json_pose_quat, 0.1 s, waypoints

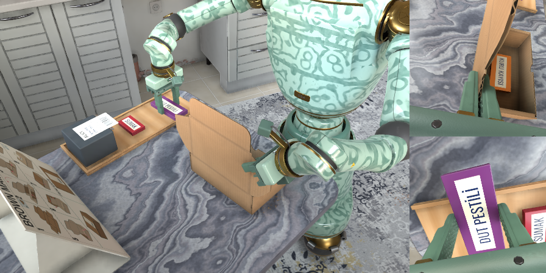R 508 -270 83, -1 0 -100, 100 -1 -1, 54. L 614 140 164, -2 -76 -65, -100 4 -1, 2. Base. Camera 1082 493 752, -52 -55 -65, -70 72 -5
{"right": {"position": [0.508, -0.270, 0.083], "rotation": [0.001, -0.712, -0.702, 0.005], "gripper": 0.054}, "left": {"position": [0.614, 0.140, 0.164], "rotation": [0.300, 0.627, -0.655, 0.296], "gripper": 0.002}, "base": [0.000, 0.000, 0.000]}

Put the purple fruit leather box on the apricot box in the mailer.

{"right": {"position": [0.513, -0.215, 0.097], "rotation": [0.001, -0.705, -0.709, 0.003], "gripper": 0.053}, "left": {"position": [0.615, 0.140, 0.164], "rotation": [0.299, 0.629, -0.654, 0.294], "gripper": 0.000}}
